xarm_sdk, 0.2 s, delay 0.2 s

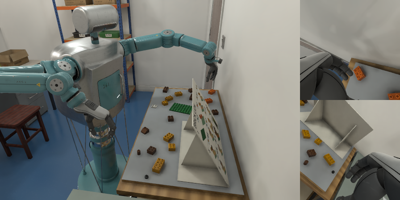R 373 -370 226, 0 0 -100, 97 26 0, 43, tips 15 18 125, 21 76 125, 4 76 125. L 602 462 155, -12 -15 -98, -23 -96 18, 59, tips 15 -10 124, 21 -84 125, 4 -84 125. Base. Camera 797 -807 659, -40 79 -47, 90 44 -4
right.set_servo_cartesian([373.0, -370.2, 226.1, -180.0, 0.3, 104.9])
right.set_gripper_position(385)
right.move_thumb(15.1, 17.5, 124.6)
right.move_index(21.0, 75.7, 125.1)
right.move_middle(4.2, 76.4, 124.8)
left.set_servo_cartesian([601.7, 461.6, 154.9, 169.6, 4.7, -14.6])
left.set_gripper_position(524)
left.move_thumb(14.6, -9.6, 124.4)
left.move_index(21.0, -83.7, 125.2)
left.move_middle(4.2, -84.1, 124.9)
base.move(0.0, 0.0, 0.0)

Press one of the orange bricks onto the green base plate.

right.set_servo_cartesian([373.0, -370.3, 225.8, -179.9, 0.3, 104.9])
right.move_index(21.0, 75.9, 125.1)
right.move_middle(4.2, 76.6, 124.9)
left.set_servo_cartesian([608.1, 533.3, 103.3, 179.2, 0.4, -19.7])
left.set_gripper_position(527)
left.move_thumb(14.7, -9.4, 124.4)
left.move_index(21.0, -84.2, 125.2)
left.move_middle(4.2, -84.3, 124.9)
base.move(-0.2, 0.1, 0.0)
